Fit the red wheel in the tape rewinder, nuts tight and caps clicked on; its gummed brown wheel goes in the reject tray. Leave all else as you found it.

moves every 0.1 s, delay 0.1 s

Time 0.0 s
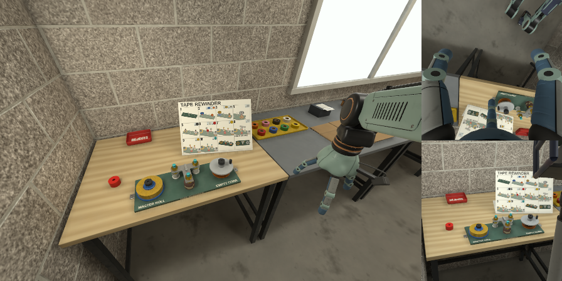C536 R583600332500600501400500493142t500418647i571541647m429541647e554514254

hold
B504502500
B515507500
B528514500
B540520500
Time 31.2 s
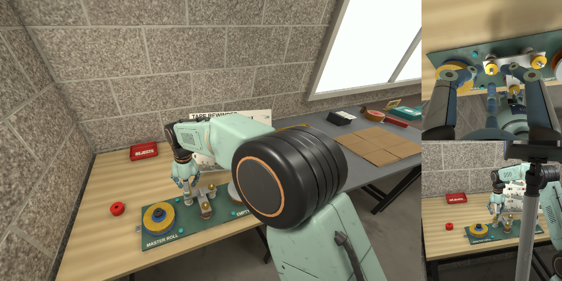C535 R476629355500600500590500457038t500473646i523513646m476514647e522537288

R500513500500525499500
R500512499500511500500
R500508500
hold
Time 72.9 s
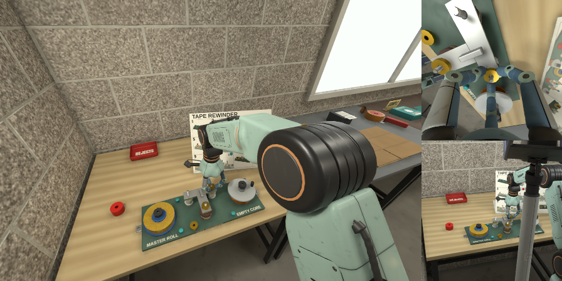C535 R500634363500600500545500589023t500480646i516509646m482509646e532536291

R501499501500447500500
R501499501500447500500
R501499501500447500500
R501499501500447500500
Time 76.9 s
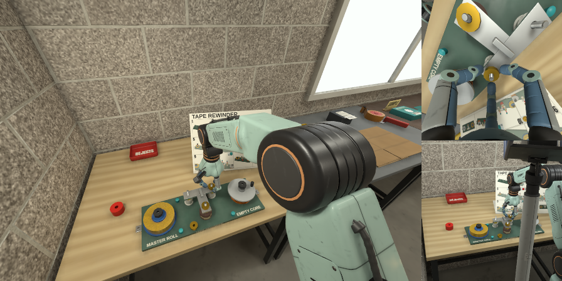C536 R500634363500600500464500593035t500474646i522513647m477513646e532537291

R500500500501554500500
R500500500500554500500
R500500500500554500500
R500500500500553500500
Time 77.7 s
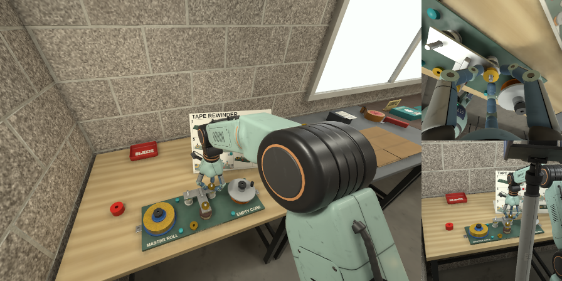C536 R500634363500600500596500529035t500474646i522513647m477513646e532536291

R500500500501554500500
R500500500501554500500
R500500500500552500500
R500500500500544500500
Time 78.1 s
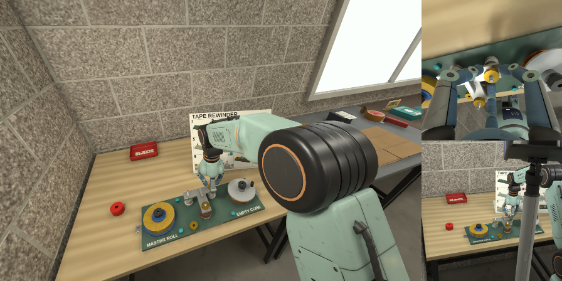C536 R500634363500600500587500450035t500474646i522513647m477513646e532536291

R500500500500534499500
R500500500500519500500
R500500500500506500500
hold
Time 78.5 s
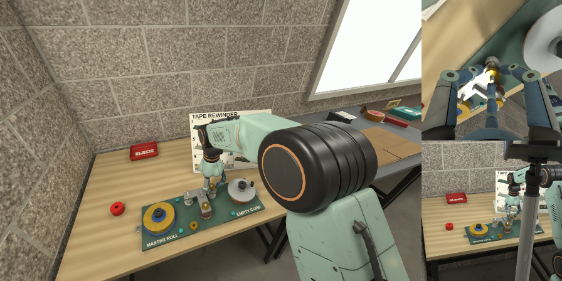C536 R500634363500600500559500419035t500474646i522513647m477513646e532536291

hold
Rt500505500i496497500m504498500
R500500500500498500500
R500500500500495500500i496497500
R500500500500490500500t500505500i495498500m500501500
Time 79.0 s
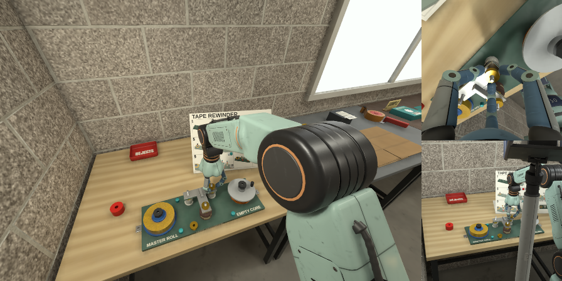C536 R500634363500600500560500420029t500478646i520511647m479511646e532536291

R500500500500480500500t500505500i499500500m499501500
R500500500500471500500t500502499i496497498m504498499
R500500500500460500500t500508496i489492494m514493495
R500501499499451500500t500513493i482488490m521489490
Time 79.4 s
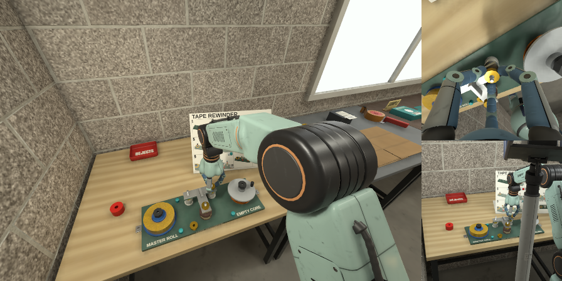C536 R500634363500600500580500440027t500480647i518511647m479512647e532536291

R500500499499447500500t500514493i482490490
R501500500500447501500t500515492i480490488m521489488
R501500500500446501500t500516492i479491488m521489488
R501499500500447500500
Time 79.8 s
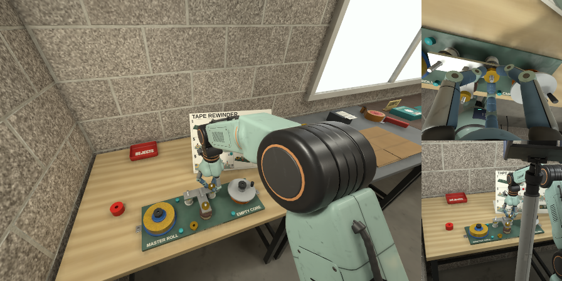C536 R500634363500600500599500513023t500481646i517508646m481510646e532536291

R501499500500446500500
R501500500500446500500
R502500501500446500500
R502499501499447500500
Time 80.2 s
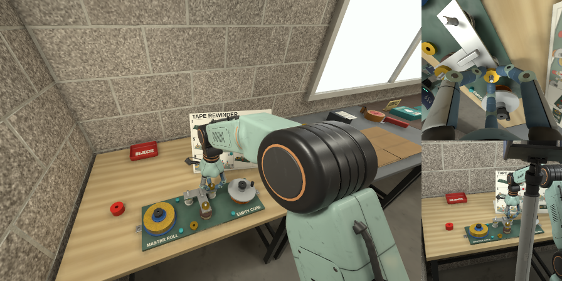C535 R500634363500600500550500587023t500481646i517508646m481510646e532536291

R502499501499447500500
R502500501500447500500i479492489
R502499502500446501500
R501499502500447501500
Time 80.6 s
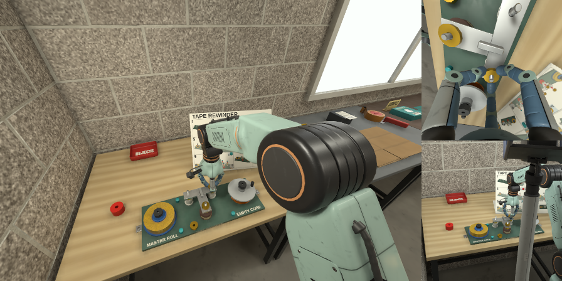C535 R500634363500600500481500598023t500481646i517508646m481510646e532536291

R501500502500447500500
R501499502500446500500i478493489
R501499503500446500500
R501500503501447501500
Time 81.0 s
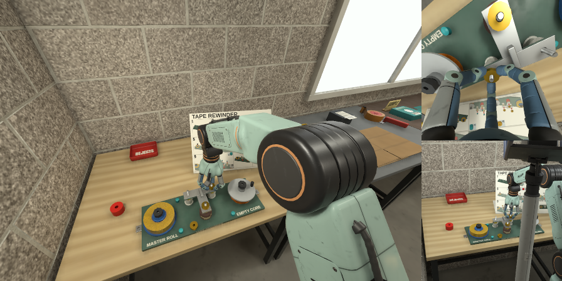C535 R500634362500600499416501554023t500481646i517508646m481510646e532536291

R500500503501447501500
R500499502500446500500
R499499502500446500500
R499500502500447500500
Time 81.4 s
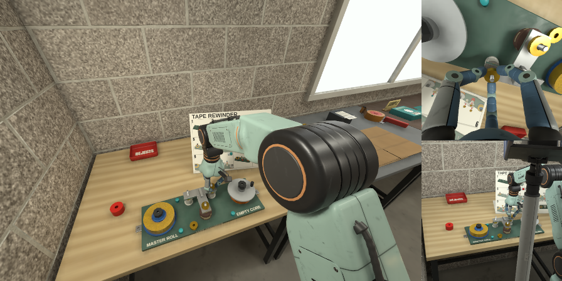C535 R500634363500600500406500466023t500481646i517509646m481510646e532536291

R499499502500447501500i477493488m520488489
R499499502500447501500
R499500501501447501500
R499500501501447500500
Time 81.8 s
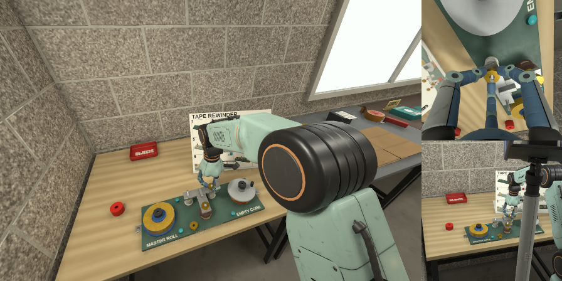C536 R500634363500600499451499413023t500482646i517510646m481510646e532536291

R498499501500455500500
R498500500500466500500
R499500500500481501500i479491488m522489488
R499499500500494500500
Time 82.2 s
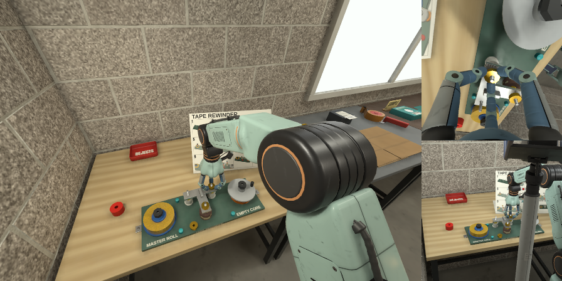C536 R500634363500600500519500402023t500482646i516510646m480509646e532536291

hold
hold
R499500500500503501500t500511495i484493492m517492492
R499500500500507501500t500504499i494498498m506497498
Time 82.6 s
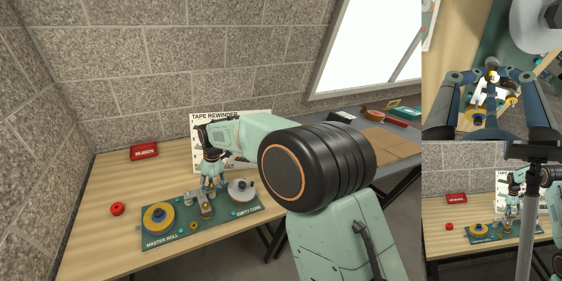C536 R500634363500600500521500402023t500482646i516510646m480510646e532537291

R499500500501517500500t500499500i501501500m499500500
R499500500501529499500t500497500i502502500m497501500
R499500500500541500500t500496500i502502500m496501500
R500500500500549500500
